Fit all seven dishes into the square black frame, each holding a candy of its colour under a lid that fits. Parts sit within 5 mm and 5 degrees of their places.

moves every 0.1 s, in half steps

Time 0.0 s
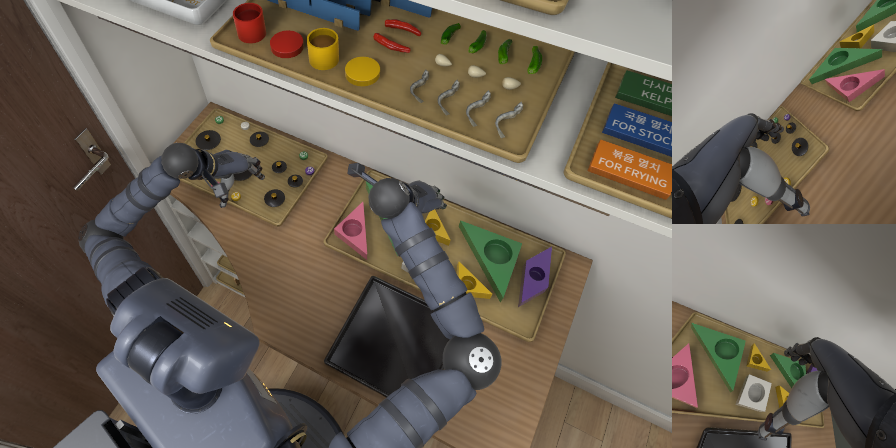C559 R532741399500600500571500570096t515488623i521606624m504606625r487607622l472604602e548714311 L433756430500600500429500430096t515512623i521394624m504394625r487393622l472396602e354756397

hold
B503500500
B510500500
B513500500
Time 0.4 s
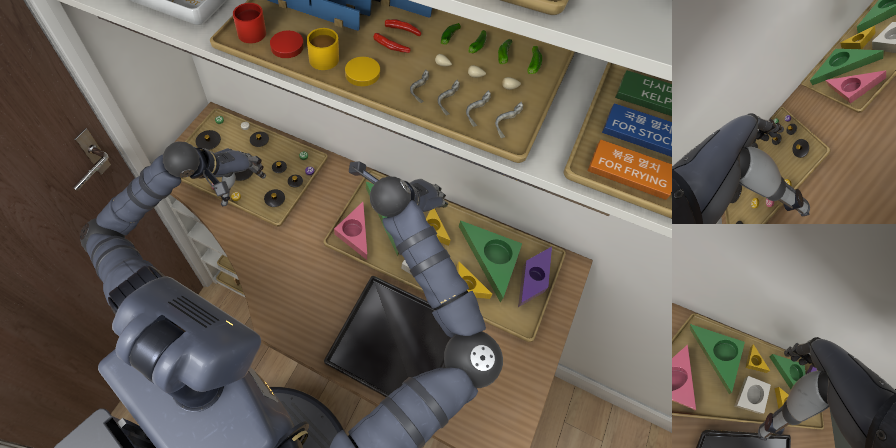C559 R533741401500600500571500570096t515488623i521606624m504606625r487607622l472604602e549714312 L434755431500600501429500430096t515512623i521394624m504394625r487393622l472396602e355756398

B510500499
B511500493
B521500480
R499498496 L501498497 B536499466
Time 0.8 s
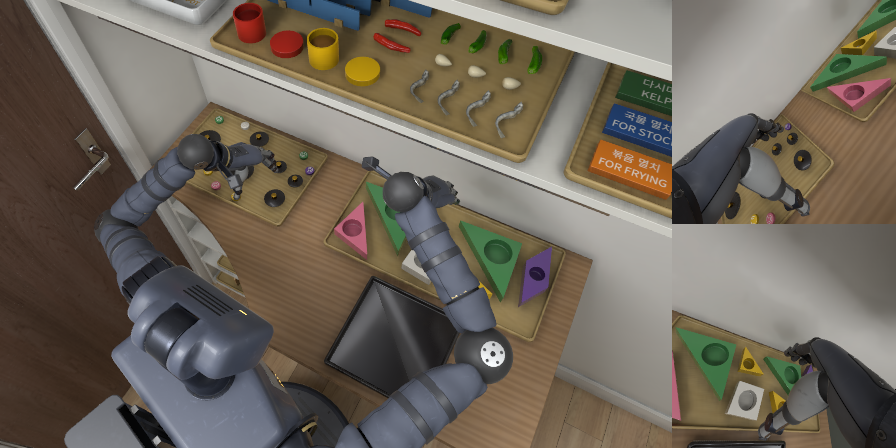C559 R542740402501600500574499568096t515488623i521606624m504606625r487607622l472604602e554714314 L444755436501600501426501432096t515512623i521394624m504394625r487393622l472396602e362756404

B547498455
L516506508 B552498452
R510504503 B550498455
B542499463
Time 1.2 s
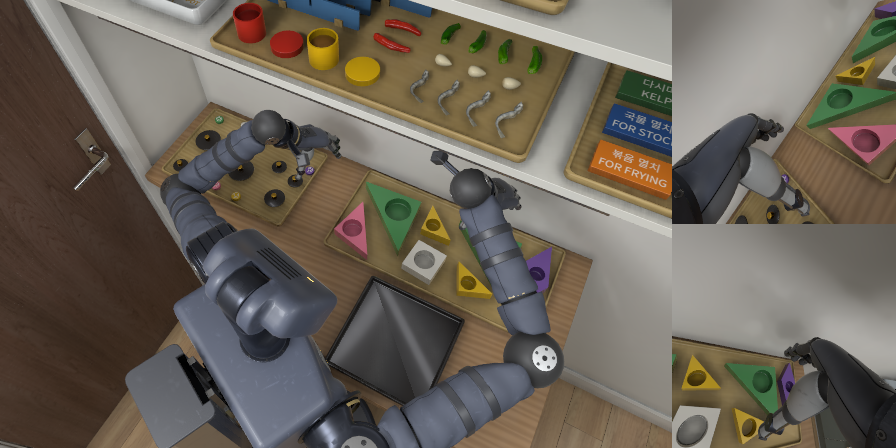C559 R576742401500600500582500557096t515488623i521606624m504606625r487607622l472604602e572715311 L483756448499600500418499443096t515512623i521394624m504394625r487393622l472396602e395756427

B528499475
R490494496 B512500489
R490496499 L492498497
hold
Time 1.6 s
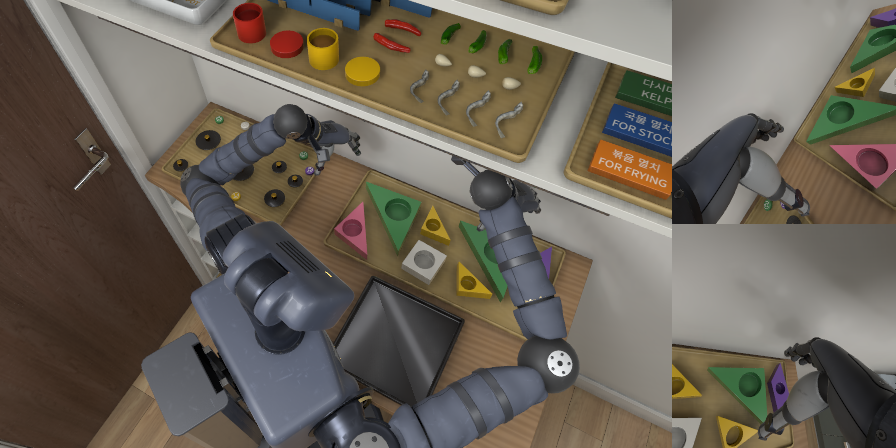C559 R581741399500600500584500554096t515488623i521606624m504606625r487607622l472604602e578714309 L491756450500600500416500446096t515512623i521394624m504394625r487393622l472396602e406756434

hold
hold
L504500501
hold
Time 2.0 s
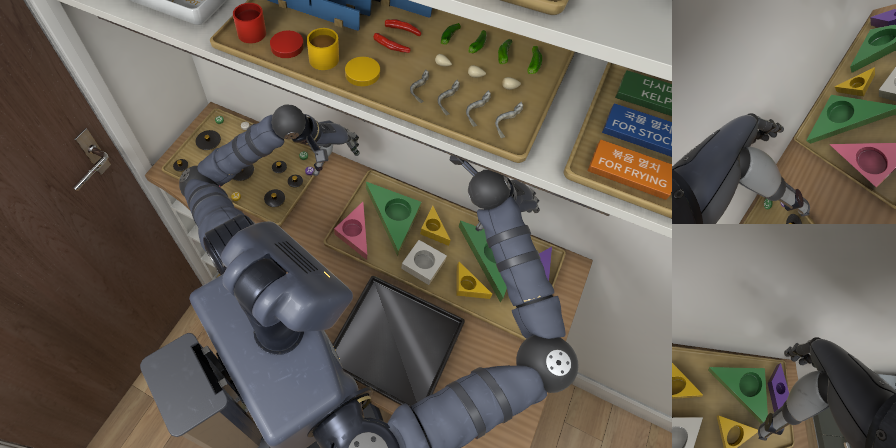C559 R581742399500600500584500554096t515488623i521606624m504606625r487607622l472604602e578714309 L490756450500600500416500446096t515512623i521394624m504394625r487393622l472396602e406756433

hold
hold
hold
hold
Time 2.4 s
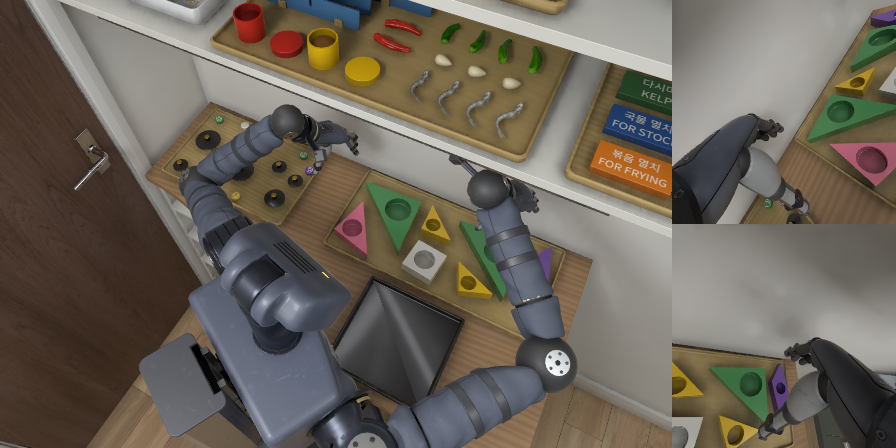C559 R581741399500600500584500554096t515488623i521606624m504606625r487607622l472604602e578714309 L490756450500600500416500446096t515512623i521394624m504394625r487393622l472396602e406756433

Lr500502500
Li501500500m501500500r500520501l501508504
Li502500500m502500500r501552487l503537506
Lr502562458l507561486
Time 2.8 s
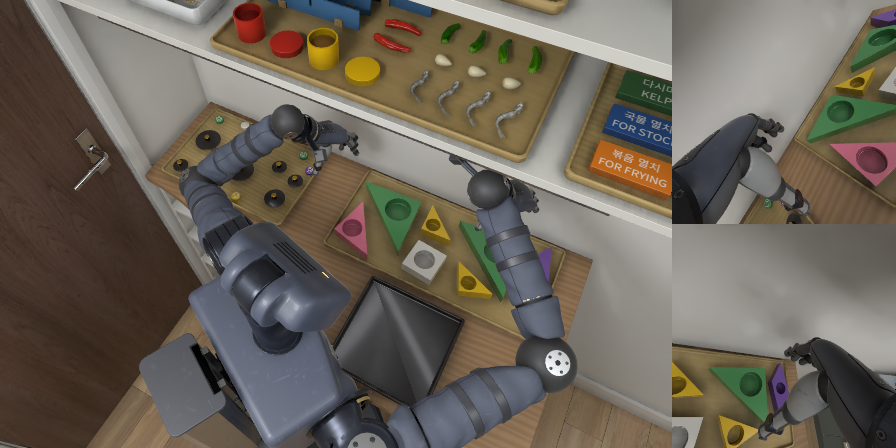C559 R581741399500600500584500554096t515488623i521606624m504606625r487607622l472604602e578714309 L490756450500600500416500446096t515512623i522395624m505394625r488432617l473420609e406756433

Li502500500r502543447l506554460
Lr502515460l505528455
Lr501502486l501504473
Lr500500498l500500491
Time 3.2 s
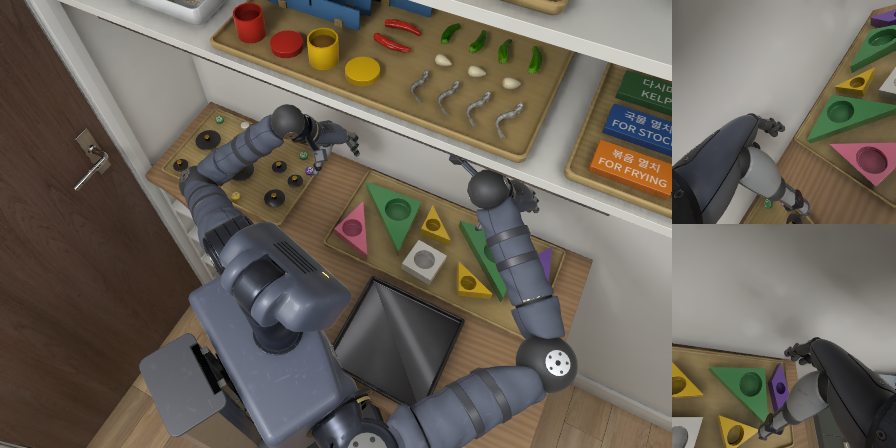C559 R581741399500600500584500554096t515488623i521606624m504606625r487607622l472604602e578714309 L490756450500600500416500446096t515512623i524395624m506394625r490460569l479461564e406756433

L501502499500502500500t500496501i500507501m500504500r500500497l500499495
L509518486500508500500t500488501i500515501m500512500
L518536470500516500500t500489501i500514501m500512500
L530554456500526500500t500487500i500511500m500512500
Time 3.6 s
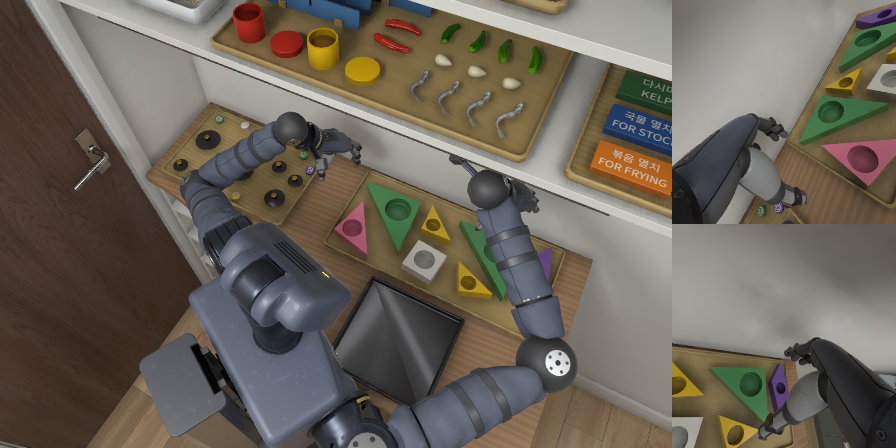C559 R581741399500600500584500554096t515488623i521606624m504606625r487607622l472604602e578714309 L493761445500600500412500453079t515501624i524409626m506405625r490460566l479461560e406758432

L537570446500534500500t500488500i500511500m500512500
L543580438500538500500t500487500i500511500m500512500
L544584436499540499500t500487500i500511500m500512500
L541578439499538499500t500489500i500512500m501512500
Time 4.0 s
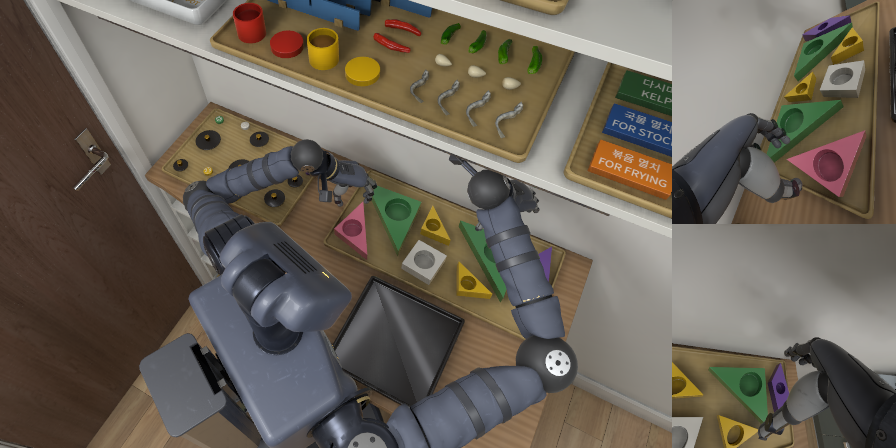C559 R581741399500600500584500554096t515488623i521606624m504606625r487607622l472604602e578714309 L502779432499600500402499481049t515486624i524423626m506420625r490460566l479461560e407764428

L535566448499532499500t500490500i500512500m501512500
L527550462500524500500t500491500m500512500
L518536473500516500500t500491500i500506500m500505500
L510518487500508500500t500495500i500504500m500505500
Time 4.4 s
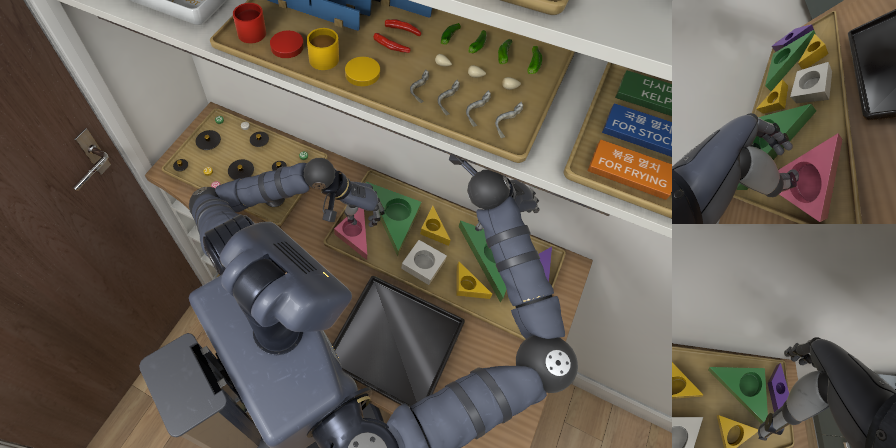C559 R581741399500600500584500554096t515488623i521606624m504606625r487607622l472604602e578714309 L507789425499600500400499497027t515475624i524434626m506432625r490460566l479461560e409769426

L504504496t500497500m500503500
Lt500498499i500503499m500502499
Lt501489497i499506498m500505498r500499498l500500498
L499502501t500498500i500501500m500502500r500499500l501500500
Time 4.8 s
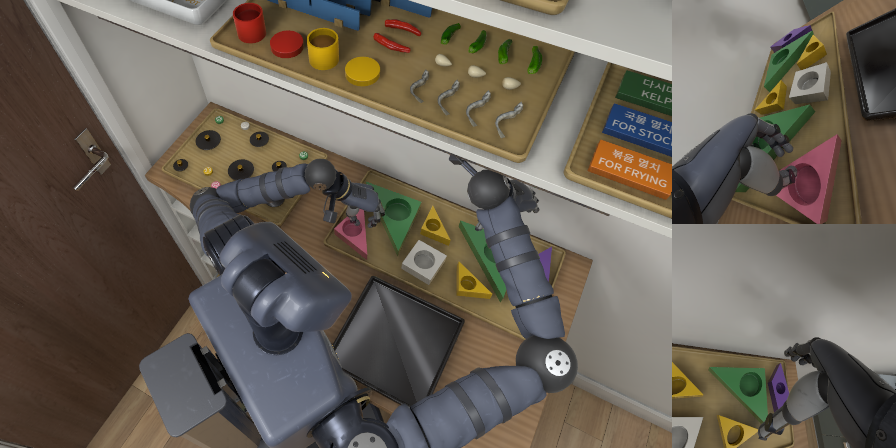C559 R581741399500600500584500554096t515488623i521606624m504606625r487607622l472604602e578714309 L508789424499600500400499497016t516468623i523439624m506436624r490460565l478461559e410769426

L499518501500500497500t500493498i499503499m500504499r500499498l500500499
L500534500t501489497i499505499m499506498r500500497l501500497
L499538499t499503501i500497501m500498501r500500501l500500501
L499532499t499507502i501495501r500500502
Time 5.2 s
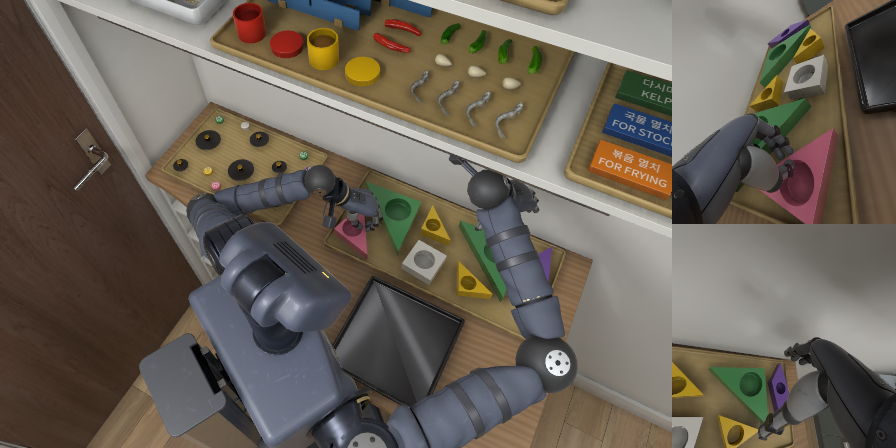C559 R581741399500600500584500554096t515488623i521606624m504606625r487607622l472604602e578714309 L507795424500600500400500497011t515465623i523439625m506438624r490460564l479461558e408771423

L500520500t499510503l500500502
Lt500504501r500500501
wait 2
Lt500494500i500504500m500505500
hold
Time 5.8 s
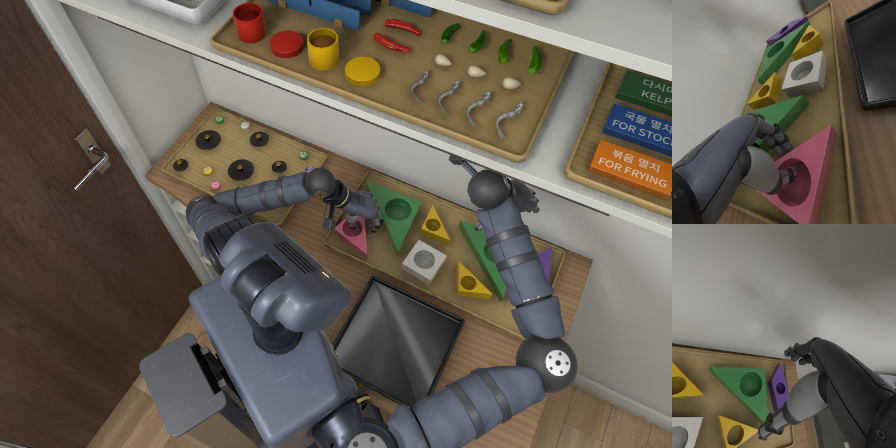C559 R581741399500600500584500554096t515488623i521606624m504606625r487607622l472604602e578714309 L508797425500600500400500497019t515470624i524436625m506436626r490460566l479461560e407771422

Li500504500m500506500
Lt500495500i500505500m500506500
Lt500496500m500506500
Lt500496500i500505500m500506500
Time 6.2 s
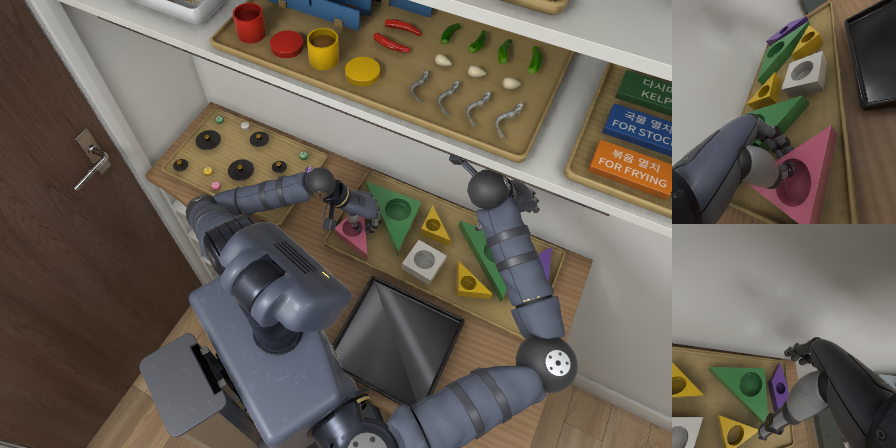C559 R581741399500600500584500554096t515488623i521606624m504606625r487607622l472604602e578714309 L508797425500600500400500497006t515464625i524442625m507443626r490460566l479461560e407771422

Lt500499500i500505500m500500499
Lt500500499i500505500
Lt500495498i499501499m500504498
Lt501488497i498504498m499508498r500500498l500500498
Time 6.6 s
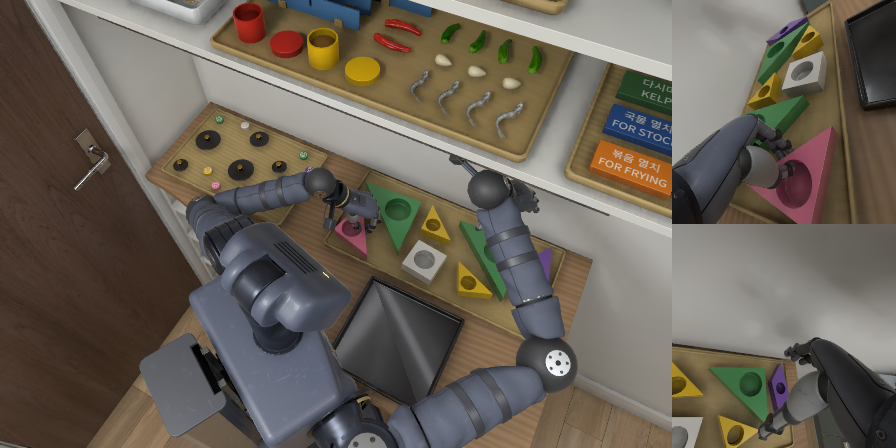C559 R581741399500600500584500554096t515488623i521606624m504606625r487607622l472604602e578714309 L508797425500600500400500497005t515464624i524445626m507444625r490460566l479461560e407771422

Lt502481494i498506497m499510497r500500497
Lt502481493i498508497m499509496l501500497
Lm499510495r500500497
Lr500500497l501499497
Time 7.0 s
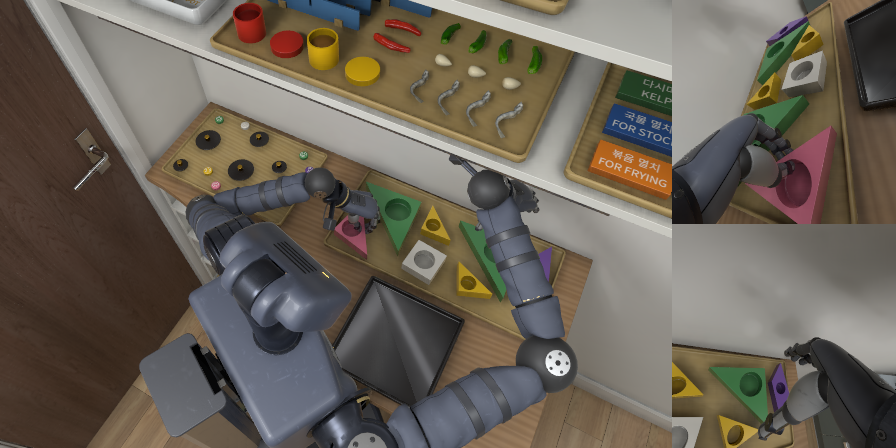C559 R581741399500600500584500554096t515488623i521606624m504606625r487607622l472604602e578714309 L508797425500600500400500497002t515462624i523445625m506446626r490460562l479461556e407771422

hold
Lr500500497l500500498
Ll500500498
R503496486 L500486500r500500497l500500498
R509488460 L500462500e510494513
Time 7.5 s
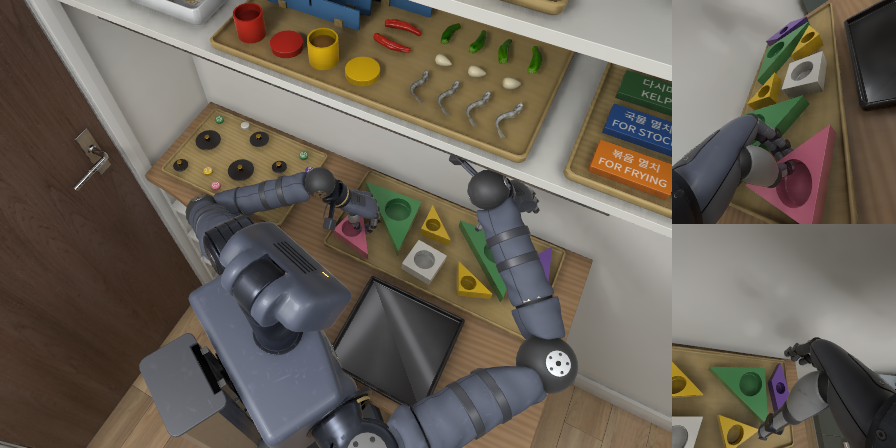C559 R581741398500600500584500554096t515488623i521606624m504606625r487607622l472604602e579714308 L507796425500600500400500497002t515462624i523445625m506446626r491460559l479460553e407771423

R516478428 L501440499r499499498l500499498e516488521
R521472402 L503430494500502500500e521480530
R524472388 L509436483500518500500e527478535
R524480383 L517452466500540500500t501483494r500499499l500499499e540482534
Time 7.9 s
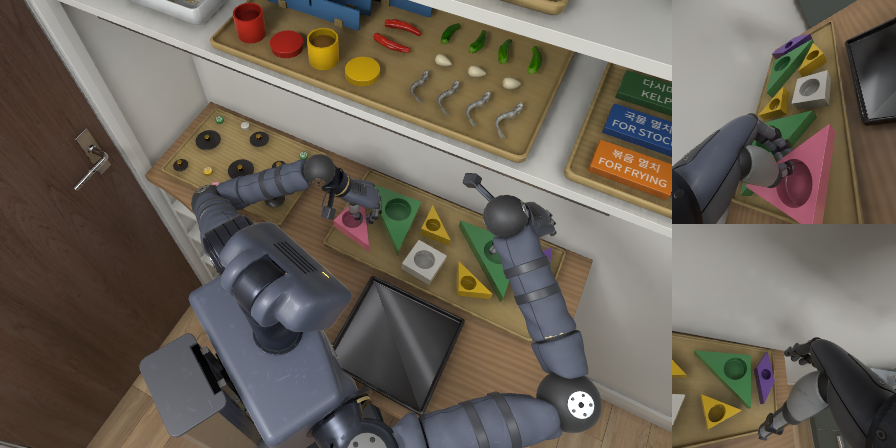C559 R585736379500600501584499554096t515488623i521606624m504606625r487607622l472604602e584714291 L508783423501600500400501503002t515462624i523445625m506446626r490459557l478459551e412768428

R526488378 L524468453500556500500e552488533
R527496377 L530478445500564500500e564498527
R527506377 L533484442500568500500i499507497r500498499e576506520
R527512377 L533486442500568500500e583508513
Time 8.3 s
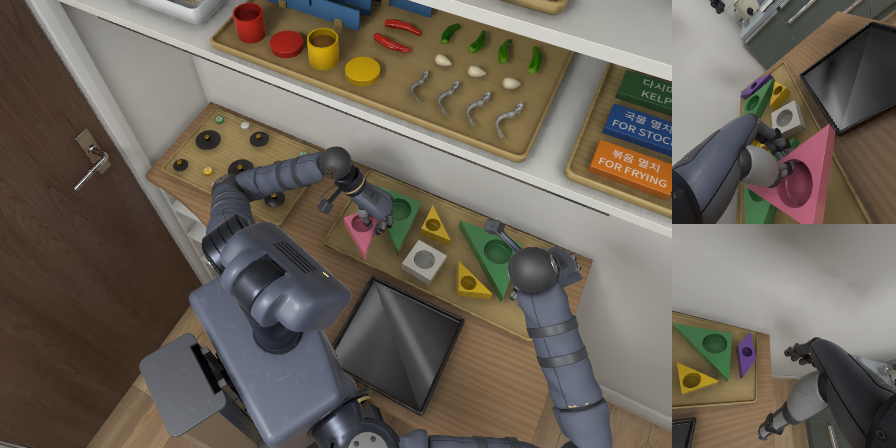C559 R591735353501600500584499554096t515488623i521606624m504606625r487607622l472604602e586716265 L514778412500600500412500547002t515463624i523445625m506446626r490458556l478458551e425767434

R524520383 L531488444500568500500e589510507
R521526391 L530490442500568500500e593510503
R517524412 L530492442499566501500e596508497
R514518435 L531494444499566501500e598506490
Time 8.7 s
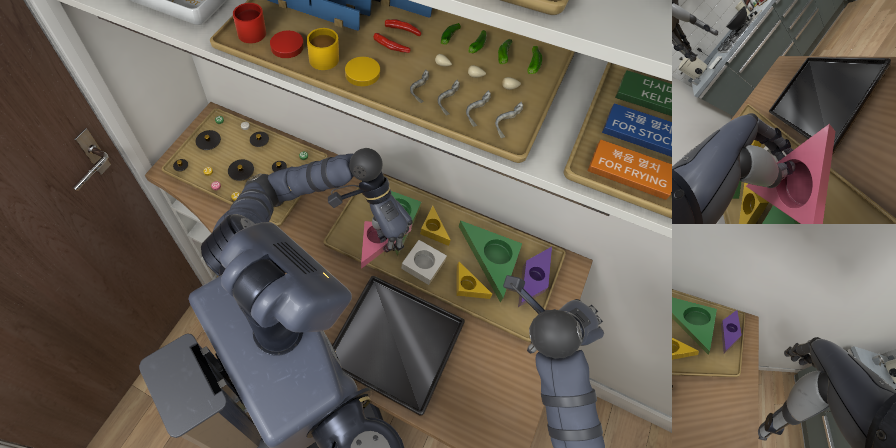C559 R596740329500600500584500554096t515488623i521606624m504606625r487607622l472604602e579720240 L521775399500600500446500584002t515463624i523445625m506446626r490457556l478458551e446769435

R509512460 L530498445499568499500e592490493
L530500445499568499500e585468506
R500500497 L530500445500566500500e585460506
L531502444500566500500e588456497
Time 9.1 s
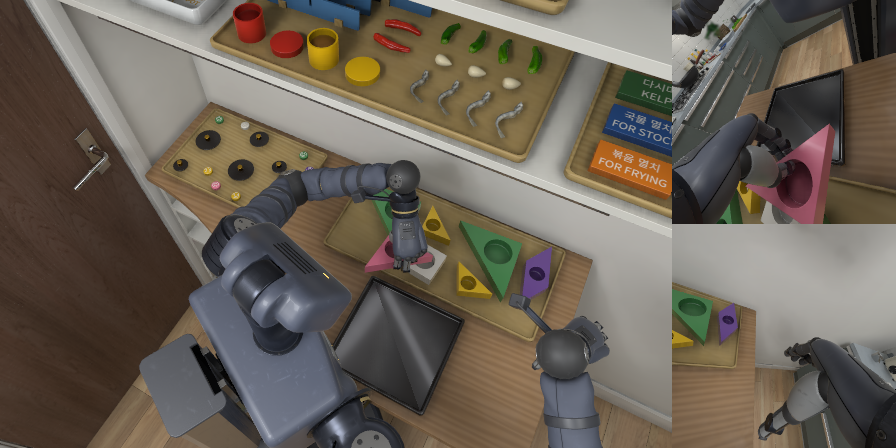C559 R597741324500600500584500554096t515488623i521606624m504606625r487607622l472604602e576721234 L528775387500600500495500600002t515463624i523445625m506446626r490457556l478458551e466763435

R500500500 L530504442500568500500e588446495
L530506442500568500500e588442489
L531508444499566499500e589440479
L531510444499566499500e591436469
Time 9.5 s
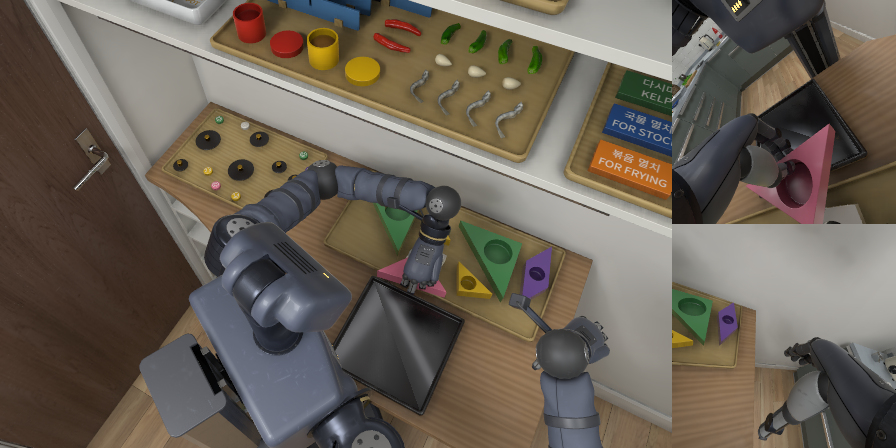C559 R597741324500600500584500554096t515488623i521606624m504606625r487607622l472604602e576720234 L535777374500600500545500589002t515463624i523445625m506446626r490457556l478458551e485751432

L530512442500566500500t500483494m500510495e589436459
L530514442501568499500e586436448
L530516445500566497500e581436439
L528516446499562499500e572436434
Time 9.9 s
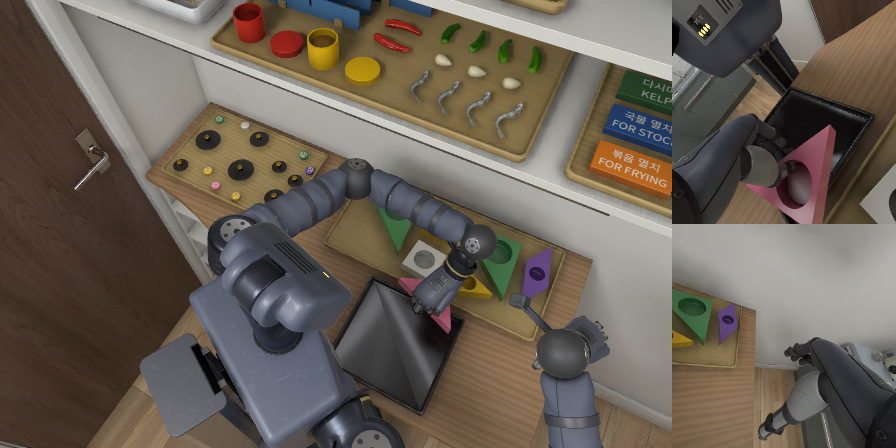C559 R597741324500600500584500554096t515488623i521606624m504606625r487607622l472604602e576720235 L541780362500600500583500556002t515463624i523445625m507446625r490457556l478458551e504737421

L523516455500554500500e560444435
L517512466500540500500e543462446
L511506480499524499500
L504500493499510499500
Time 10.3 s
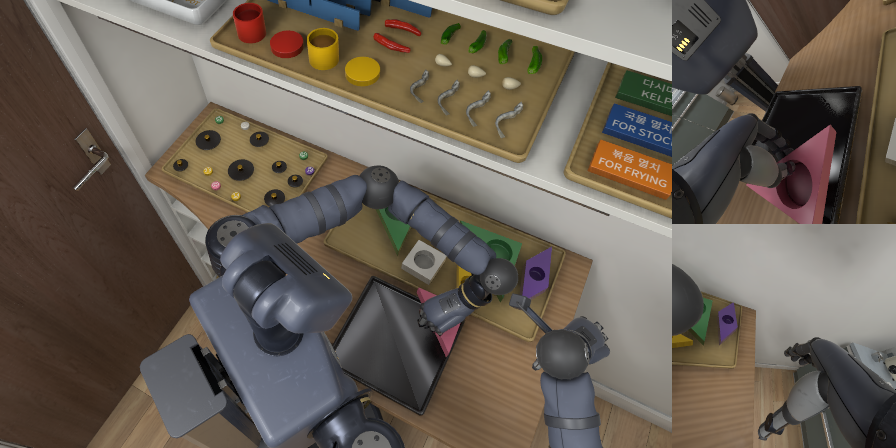C559 R597741324500600500584500554096t515488623i521606624m504606625r487607622l472604602e576721235 L546783354500600500596500528002t515463624i523445625m507446625r490457556l478458551e514729409

hold
Li499506498m498511494
hold
L497510500500502497500
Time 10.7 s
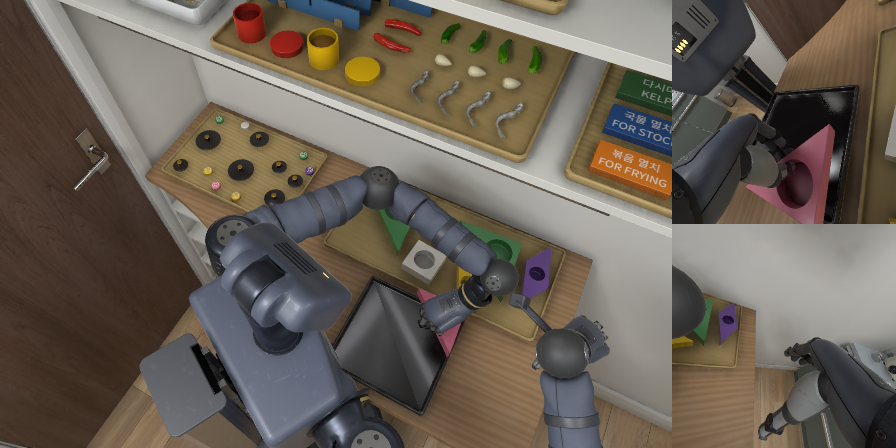C559 R597741324500600500584500554096t515488623i521606624m504606625r487607622l472604602e576721235 L546783354500600500596500527002t515463624i523445625m505447625r490457556l478458551e514729409

L493526501496506493500
L493534501494506492500
L496530501
L499526501
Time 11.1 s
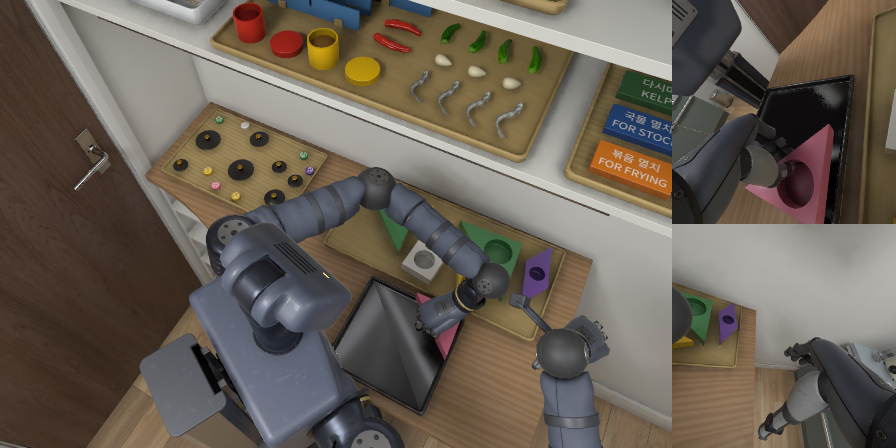C559 R597741324500600500584500554096t515488623i521606624m504606625r487607622l472604602e576721235 L545789354504600497597496524002t515463625i523445625m505447625r490457556l478458551e512732411

L500526500
L501524499
L500520500
L500518500
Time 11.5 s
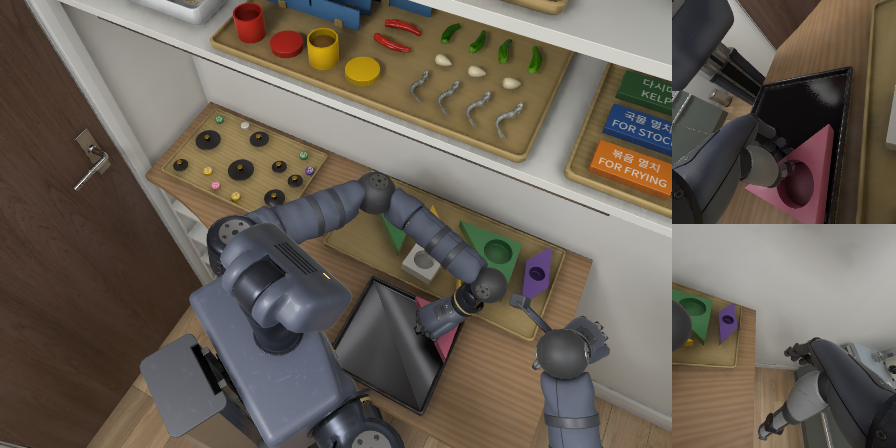C559 R597741324500600500584500554096t515488623i521606624m504606625r487607622l472604602e576721235 L545795354504600497597497524002t515463625i523445625m505447625r490457556l478458551e512735410

L501518501
L503514500
L503506500
hold
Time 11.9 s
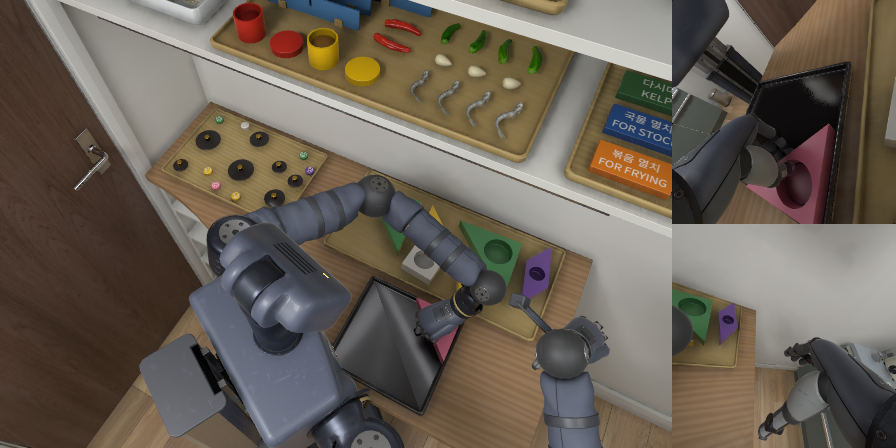C559 R597741324500600500584500554096t515488623i521606624m504606625r487607622l472604602e576721235 L545797354504600497597496524002t514463624i523445625m505446625r490457556l478458551e512737410

hold
Lt500491497i500503499m500506497
Lt501500500i500501500m500501500
Lt500502500i500498500m500499500
Lt500503500i500497500m500497500
Lt500503500i500496500m500496500
Lt500507500i500492500m500491500r500501502l500501501
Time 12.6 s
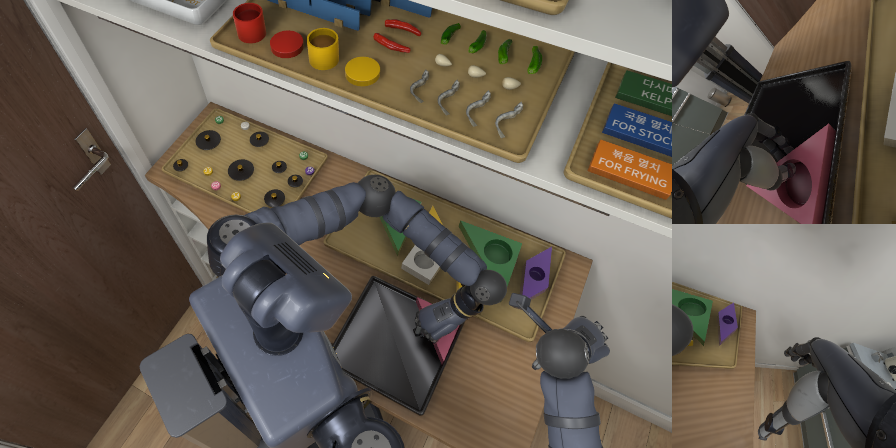C559 R597741324500600500584500554096t515488623i521606624m504606625r487607622l472604602e576721235 L545797354505600497597496524010t514467625i524441625m505442626r490457556l478458551e512737410

Lt500505500i500494500m501492500r500504503l501502505
Lr500501505l500501504
Li500498500r500501504l501502504
Lr500500506l500501504
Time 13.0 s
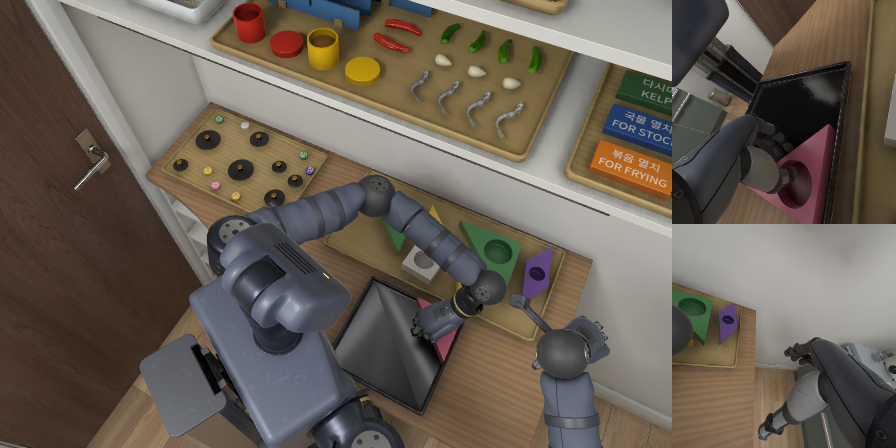C559 R597741324500600500584500554096t515488623i521606624m504606625r487607622l472604602e576721235 L545797354504600497597496524020t514471625i524436625m506435626r490459561l478461556e512737410

Lm501500500r500501505l501501504
Lr500500504
hold
Ll500500501
hold
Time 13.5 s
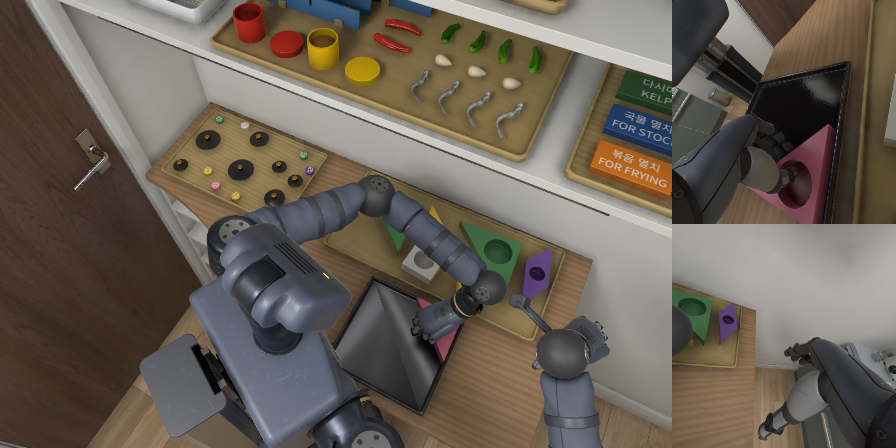C559 R597741324500600500584500554096t515488623i521606624m504606625r487607622l472604602e576721235 L545797354504600497597496524021t514471625i524435625m507435626r490459566l479461559e512737410

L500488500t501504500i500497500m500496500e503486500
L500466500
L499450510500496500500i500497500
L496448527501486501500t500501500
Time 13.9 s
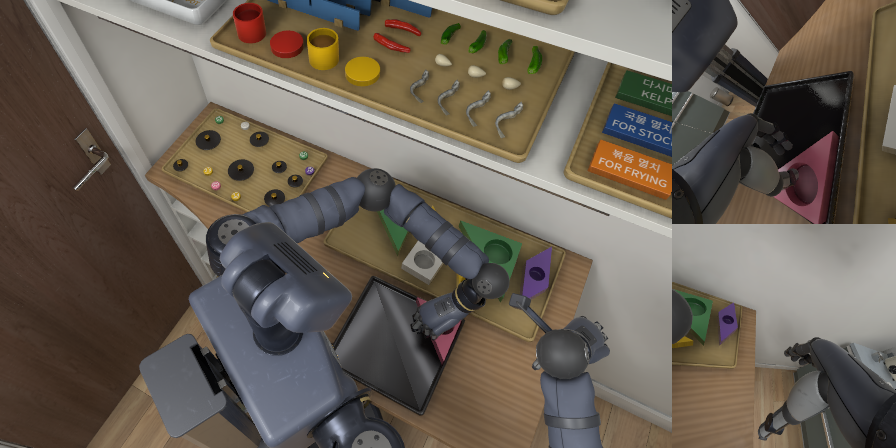C559 R597741324500600500584500554096t515488623i521606624m504606625r487607622l472604602e576720234 L545790356504600497596496527028t515475625i524432625m507432626r490459566l479461560e512733411

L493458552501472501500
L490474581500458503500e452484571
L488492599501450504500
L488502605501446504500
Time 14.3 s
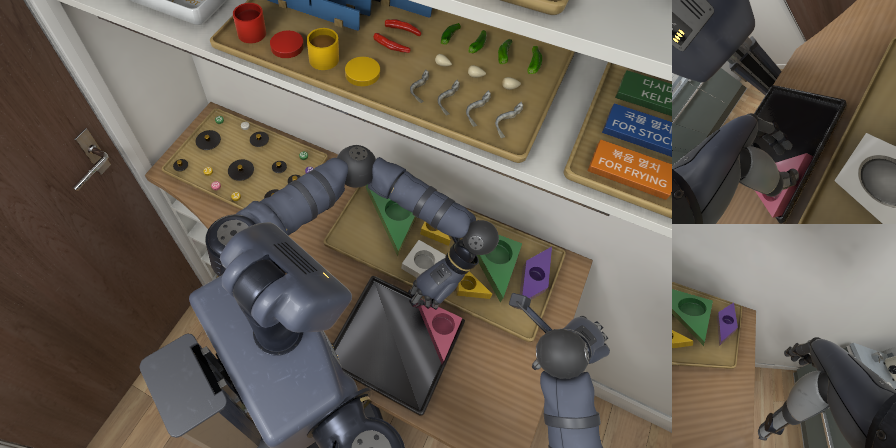C559 R597741324500600500584500554096t515488623i521606624m504606625r487607622l472604602e576721234 L543785374503600500583498556028t515475625i524432625m507431626r490459566l479461560e502730425

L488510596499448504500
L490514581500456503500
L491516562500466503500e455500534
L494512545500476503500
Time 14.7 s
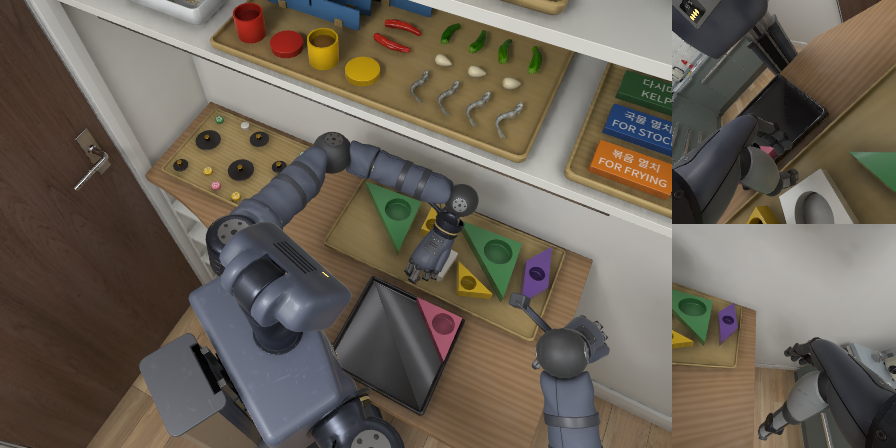C559 R597741324500600500584500554096t515488623i521606624m504606625r487607622l472604602e576721235 L541788390500600499562500579028t515475625i524432625m507431626r490459566l479461560e489731436

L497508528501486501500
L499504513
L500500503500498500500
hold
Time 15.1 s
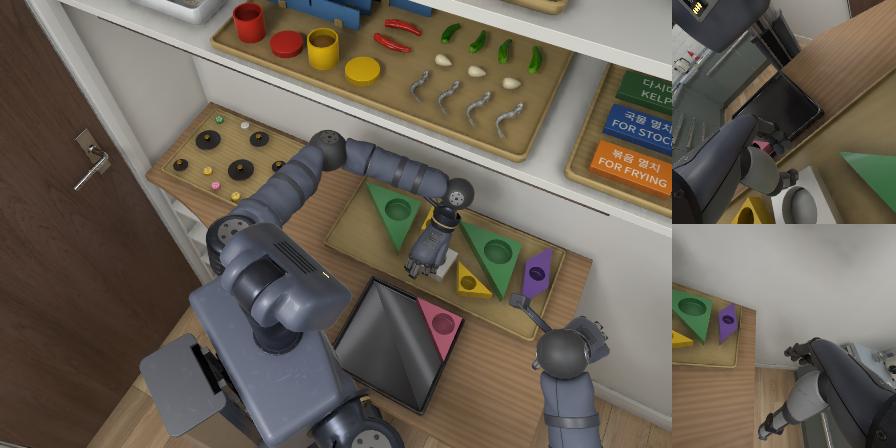C559 R597741324500600500584500554096t515488623i521606624m504606625r487607622l472604602e576720234 L541789393500600500558500581028t515475625i524432625m507431626r490459566l479461560e486732438

hold
L516500501
L531500506
L535500507
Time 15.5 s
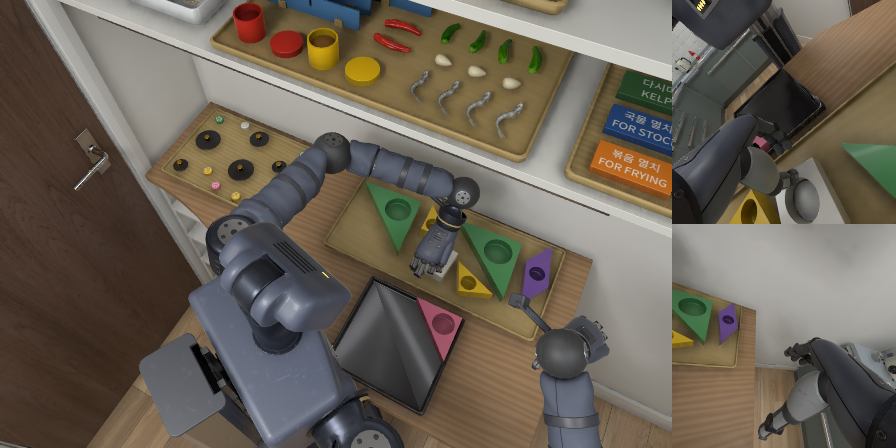C559 R597741324500600500584500554096t515488623i521606624m504606625r487607622l472604602e576720234 L545789394500600500558501581028t515475625i524432625m507431626r490459566l479461560e489732436

L530500507
L517498503501502499500
hold
hold
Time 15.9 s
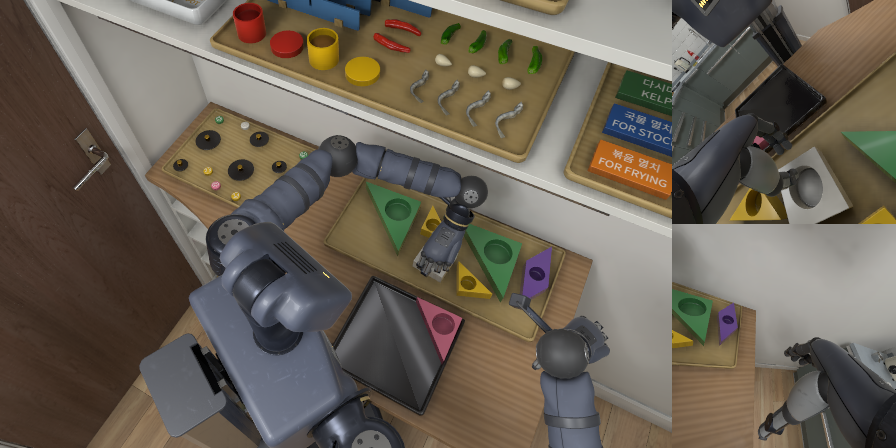C559 R597741324500600500584500554096t515488623i521606624m504606625r487607622l472604602e576720234 L548789394500600500559500581028t515475625i524432625m507431626r490459566l479461560e492732434

hold
L499520501500498500500
L500538503
L500542503
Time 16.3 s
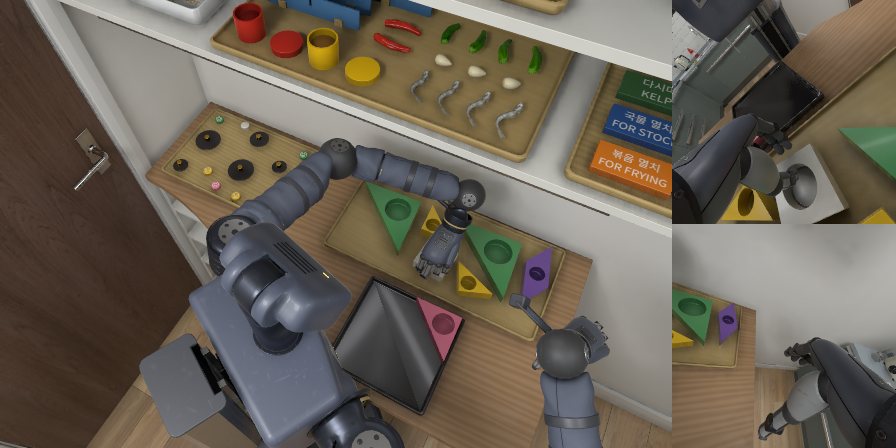C559 R597741324500600500584500554096t515488623i521606624m504606625r487607622l472604602e576720234 L548794394500600500558500581028t515475625i524432625m507431626r490459566l479461560e492734434

L500534500
L499520499
hold
L500500500
hold
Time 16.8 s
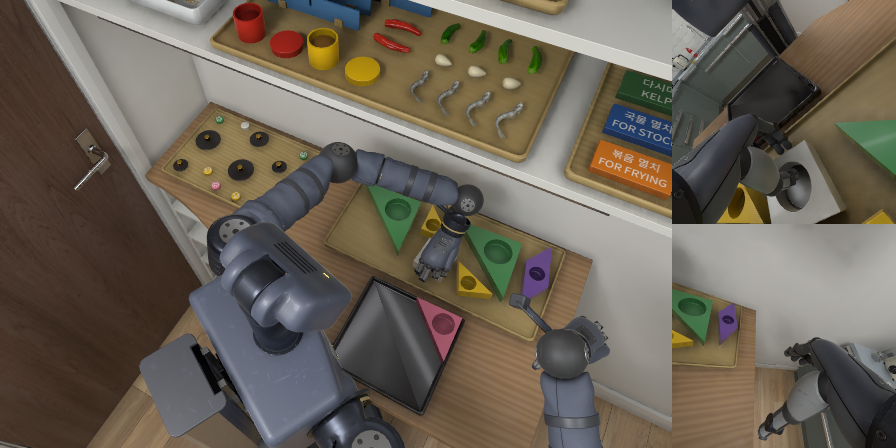C559 R597741324500600500584500554096t515488623i521606624m504606625r487607622l472604602e576720234 L548797394500600500558500581028t515475625i524432625m507431626r490459566l479461560e492736433

Lt500494500i500504500m500505500
Li500505500m500506500
Lt500494500m500506500
Lt500495500i500505500m500506500
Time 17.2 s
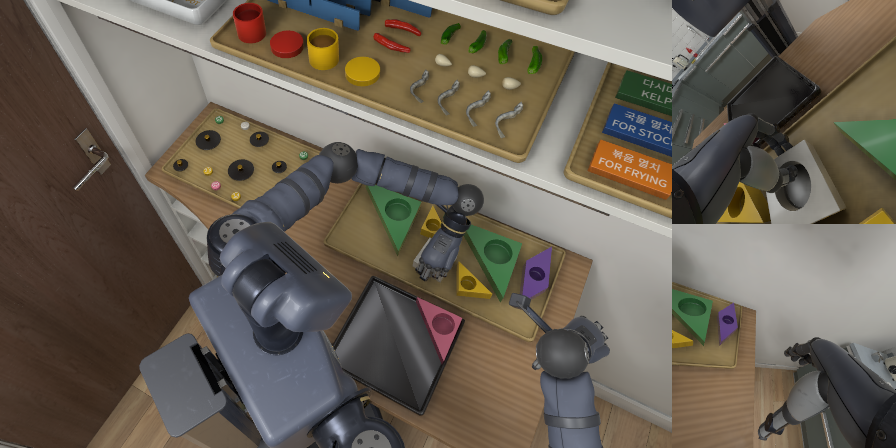C559 R597741324500600500584500554096t515488623i521606624m504606625r487607622l472604602e576720234 L548797394500600500558500581018t515469625i524436625m507437626r490459566l479461560e492736433

Lt500495500i500505500m500506500
Lt500495500i500505500m500506500
Lt500500499m500501499
Lt500492497i499503499m499505497l500500499
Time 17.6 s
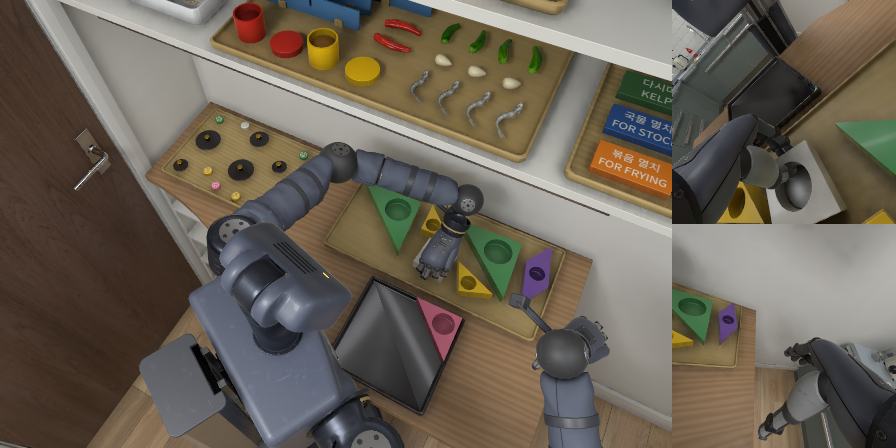C559 R597741324500600500584500554096t515488623i521606624m504606625r487607622l472604602e576720234 L548797394500600500558500581012t515467625i524440626m507440627r490459566l479461560e492736433

Lt501484495i499505498m499508496r500500497l501500498
Lt502479493i499507497m499510496l501500497
Li499508497r500500497
Lr500500497l501500497
